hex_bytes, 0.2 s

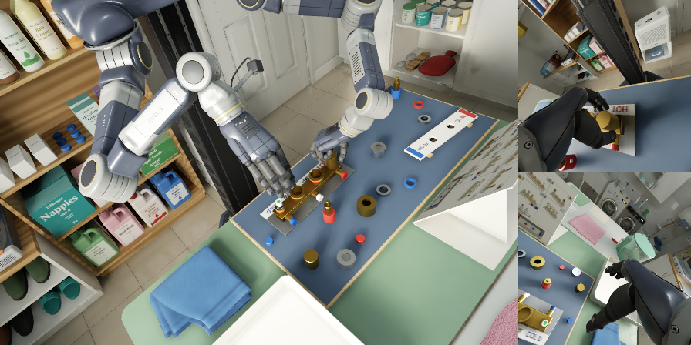R -86 480 457, 0 100 0, 66 0 -75, 96, tips 15 -12 123, 21 106 124, 4 106 125, -13 107 122, -28 104 102. L 59 704 689, 0 100 0, 95 0 -30, 42, tips 15 -18 125, 23 -75 125, 6 -76 125, -10 -40 65, -22 -40 58. Base. Camera 780, -16 71 68, 98 22 0

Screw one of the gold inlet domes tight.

8008008008008008000008008008008008008008008008008008008008008008007FE8077FA8047EF7EC8EF8008008008008008008008008008017FF817800800800800800800
